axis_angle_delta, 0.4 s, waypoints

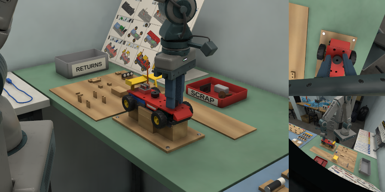R 104 -426 97, 0 1 -100, -75 66 0, 26. Base. Camera -752 -260 476, 92 -10 -39, -11 -99 -1

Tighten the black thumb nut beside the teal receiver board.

position: 0.0 0.0 0.0; rotation: 0.00 0.00 1.00 20.9; gripper: 1.7
base: 0.0 0.0 0.0
